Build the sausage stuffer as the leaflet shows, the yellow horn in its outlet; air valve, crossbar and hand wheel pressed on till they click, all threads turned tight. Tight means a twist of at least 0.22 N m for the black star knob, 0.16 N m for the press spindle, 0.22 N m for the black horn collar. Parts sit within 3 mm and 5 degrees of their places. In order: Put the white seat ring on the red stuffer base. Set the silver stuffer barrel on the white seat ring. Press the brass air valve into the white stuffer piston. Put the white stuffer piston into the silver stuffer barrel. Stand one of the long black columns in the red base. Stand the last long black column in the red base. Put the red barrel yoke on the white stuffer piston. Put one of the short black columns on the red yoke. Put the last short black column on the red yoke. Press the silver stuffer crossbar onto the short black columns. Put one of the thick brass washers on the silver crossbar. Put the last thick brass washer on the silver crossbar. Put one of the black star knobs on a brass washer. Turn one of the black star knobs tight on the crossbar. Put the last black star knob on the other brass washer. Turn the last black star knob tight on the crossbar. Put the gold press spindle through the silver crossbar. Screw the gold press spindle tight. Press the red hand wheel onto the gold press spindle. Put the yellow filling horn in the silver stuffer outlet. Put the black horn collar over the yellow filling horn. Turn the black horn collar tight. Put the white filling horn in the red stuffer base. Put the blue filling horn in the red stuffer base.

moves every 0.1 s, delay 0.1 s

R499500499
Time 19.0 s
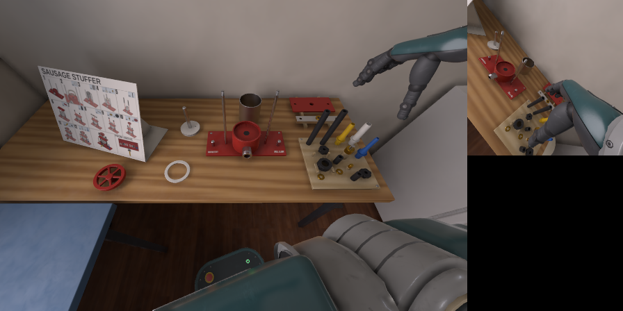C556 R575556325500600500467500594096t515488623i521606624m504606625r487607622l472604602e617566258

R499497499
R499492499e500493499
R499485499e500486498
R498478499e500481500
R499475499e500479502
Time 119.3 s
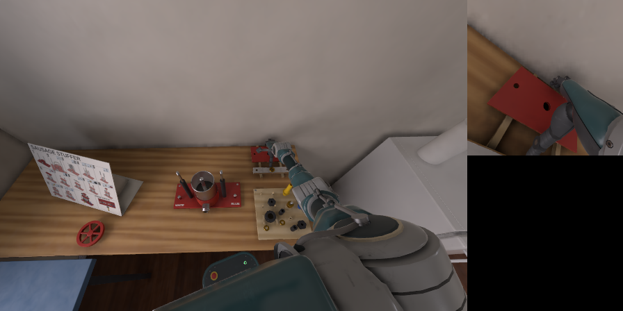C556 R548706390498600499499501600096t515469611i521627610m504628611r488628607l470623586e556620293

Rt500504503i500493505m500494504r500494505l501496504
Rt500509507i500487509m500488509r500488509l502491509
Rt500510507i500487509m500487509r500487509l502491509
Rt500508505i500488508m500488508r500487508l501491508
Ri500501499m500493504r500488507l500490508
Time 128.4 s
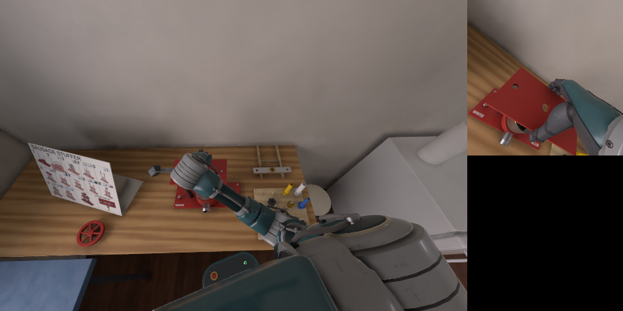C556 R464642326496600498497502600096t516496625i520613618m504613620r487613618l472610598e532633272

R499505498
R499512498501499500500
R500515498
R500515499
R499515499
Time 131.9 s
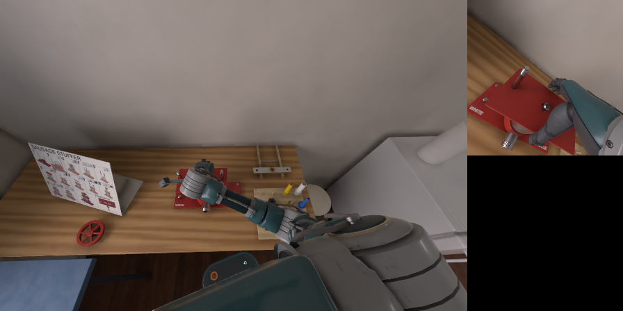C556 R463658326496600498496501600096t515491623i521617616m504616618r487617616l472613596e542632274

R503478496499492500500t499489495i500499501m500501500r500501499
R504484496499491500500t499493497i500500501
R504490496499492500500t500496498l500501499
Rt501498499l499502498
R500498498500498500500
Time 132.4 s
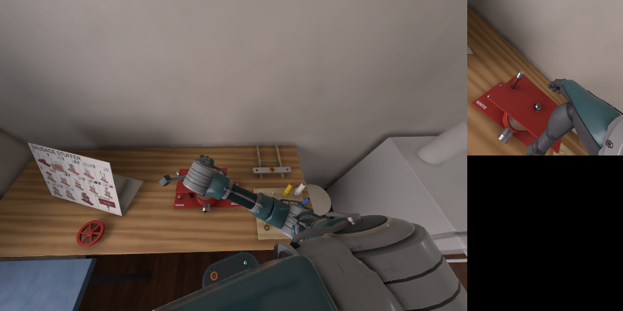C556 R465650325496600497483502599096t514478617i521617618m504617619r487618615l473613596e545631277

hold
R499500499500500500500
R499500499
Rt500501501i501499501r500498501
Rt500504503i502495503m501497502r500481503l500495503
Rt500508505i502491505m502493504r501439492l502462510
Rt500509505i502490505m502490506r502427464l506433491
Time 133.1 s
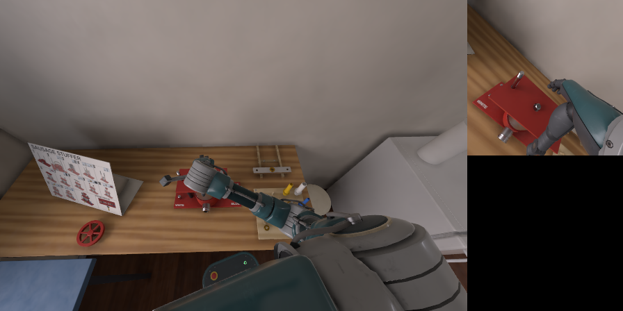C556 R465650325496600497482502598096t515479619i522614620m504616620r487607617l473608600e545631277

Rr502447452l506435463
Rt500504502r501479463l503464456
Rr501496485l501493471
Rr501499496l501500491
R500498498500499500500t500503501i500493501m500496500r501500495l501501495
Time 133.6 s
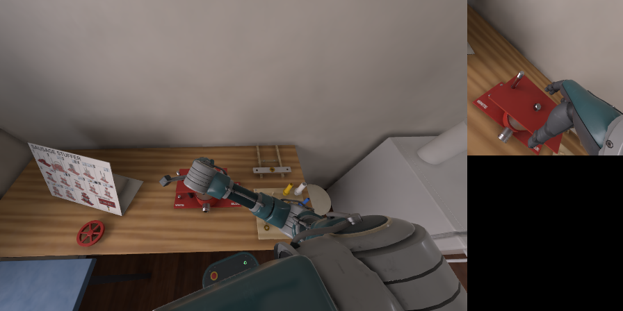C556 R465650325496600497482502598096t515487623i524606624m506607625r489540572l478538565e545631277

R504491496499492500500t500509501i500487501m500491500
R508484494498484500500t500513501i500484501m500487500
R513482492497476500500t500512500i500487500m500487500l500500499e530487516
R516483490496471500500t500512500i500487500m500487500r500500499e536483518
R517485488496468500500t500513500i500487500m500488500e537481516
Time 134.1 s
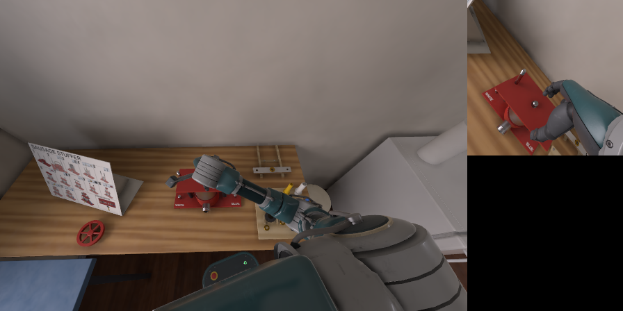C556 R470643322498600493456505589074t515501624i523588625m506592625r490540567l479539560e557626283

R516487487496467500500t500514500i500487500m500488500e536479514
R519491487496468500500t500512500i500495500m500488500
R523495487495468500500t500510500i500495500m500489500
R528500486495467501500t500503500m500498500
R532504485496467501500t501515497i499489498m500494498r500500498l500500498
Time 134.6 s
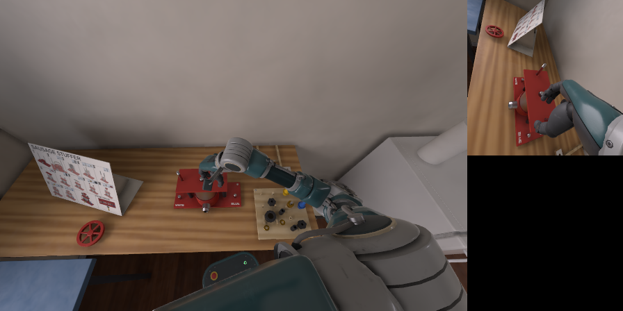C556 R479639316504599488416510553043t515517624i524575625m506576625r490540566l479539559e572616288

R536509483496468500500t500501500i500499500m500498500r499500500l501500500
R540513483495468500500t500507499i500497500m500495499r500500499
R544518482495467500500t501516496i500494499m500490498r500500498l500500498
R547521482496467500500t500497501i500502501m500501501r500500501l500500501
R550525480496468500500r500500501l500500501
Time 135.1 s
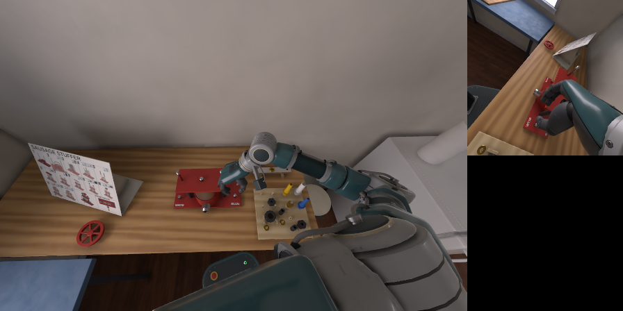C556 R502645306512598486401511487019t516533622i523566624m506567623r490540564l479539558e594598285

R553527480496468500500
R554528480496467499500
R554529480496467499500
R553531480496467499500
R552532481496467499500
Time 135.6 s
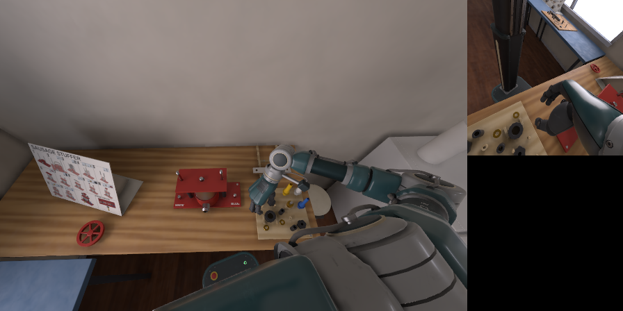C556 R531661296520598490427508433036t515521625i523572626m506572625r490540566l479539560e603589280

R550532483496467499500
R547533484496467499500
R541535487496468499500
R534536489497469499500
R526534493498474500500
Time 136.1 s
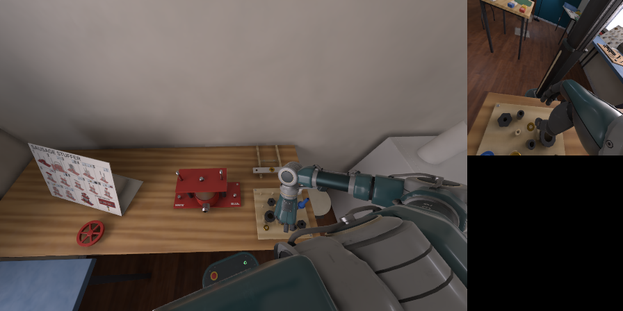C556 R554677289523597496473503404036t515521625i523572626m506572625r490540566l479539560e603589278

R517530495498481500500
R508524497499490499500
R501518499
R499509500
hold
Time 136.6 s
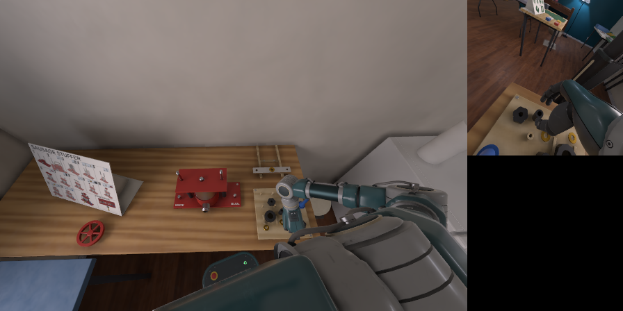C556 R562692287524597501501500400036t515521625i523572626m506572625r490540566l479539560e599597278

hold
hold
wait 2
R500508499
R501515500
R500515500
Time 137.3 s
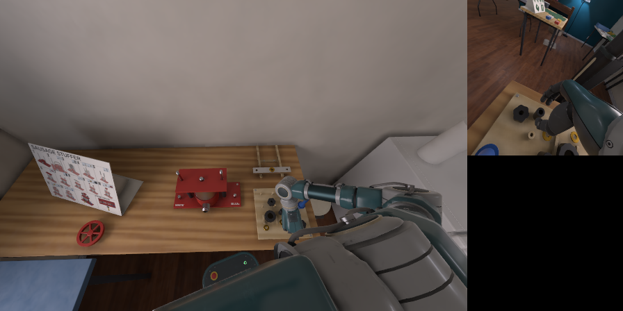C556 R563697287524597501501501400036t515521625i523572626m506572625r490540566l479539560e598599278

R499511499t500504500i500496500m500497500
R499506499t500507500i500493500m500495500
Rm500495500
Rt500505500i500493500m500495500
Rt500505500i500493500m500495500
